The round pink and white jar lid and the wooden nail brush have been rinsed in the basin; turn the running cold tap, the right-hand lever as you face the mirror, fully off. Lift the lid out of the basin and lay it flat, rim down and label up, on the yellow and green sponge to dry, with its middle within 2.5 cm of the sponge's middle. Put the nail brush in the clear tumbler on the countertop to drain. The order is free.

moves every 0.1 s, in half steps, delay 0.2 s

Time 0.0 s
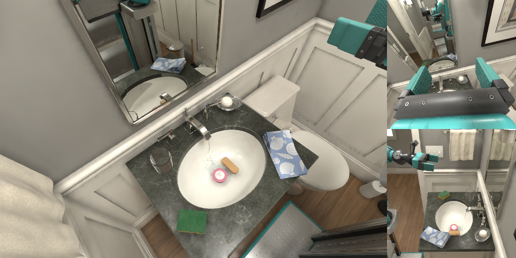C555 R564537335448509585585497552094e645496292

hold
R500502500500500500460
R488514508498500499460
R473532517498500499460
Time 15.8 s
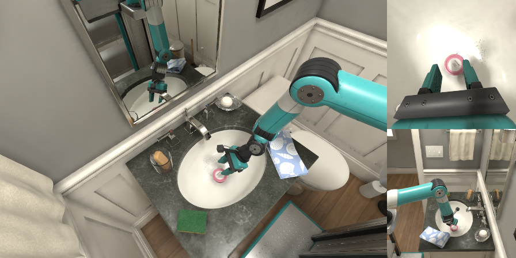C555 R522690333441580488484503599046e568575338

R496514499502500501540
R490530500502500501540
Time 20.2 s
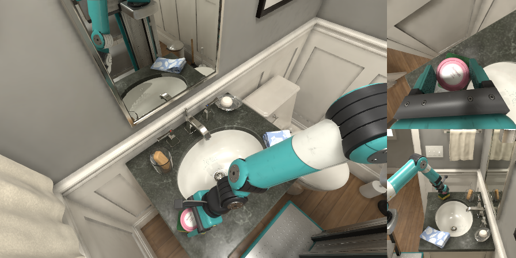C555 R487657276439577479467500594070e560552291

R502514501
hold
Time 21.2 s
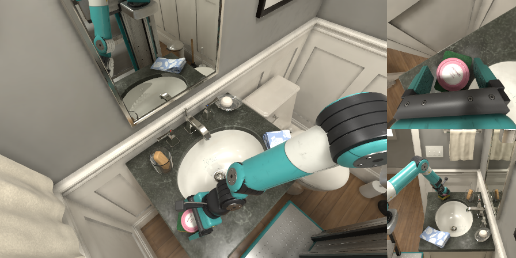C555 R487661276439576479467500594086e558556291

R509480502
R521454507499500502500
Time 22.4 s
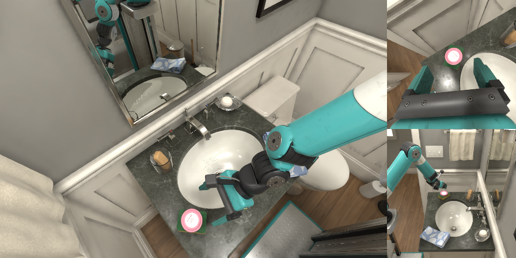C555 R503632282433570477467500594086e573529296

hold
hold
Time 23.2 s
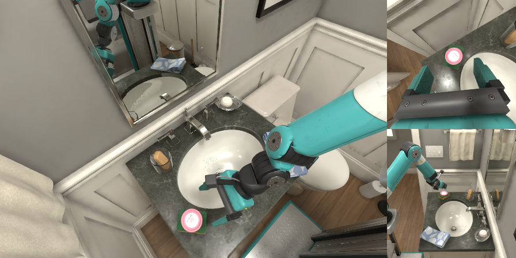C555 R503632281433570477467500594086e574529296

hold
hold
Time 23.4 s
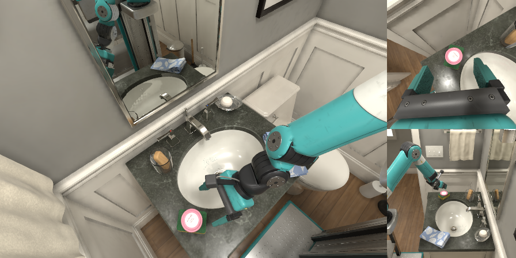C555 R503632281433570477467500594086e574529296

hold
hold
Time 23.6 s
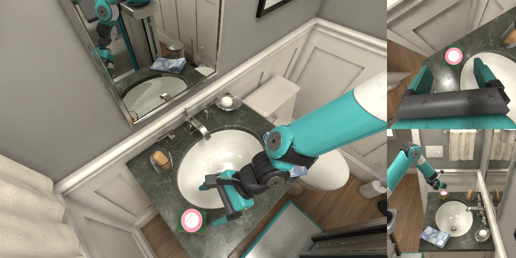C555 R503632281433570477467500594086e574529296

hold
hold
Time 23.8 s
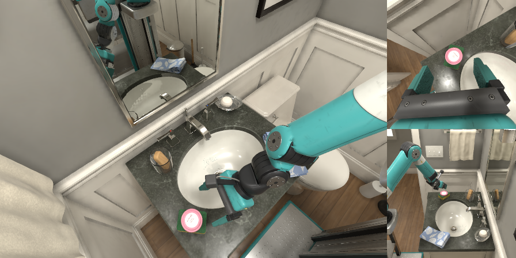C555 R503632281433570477467500594086e574529296

done
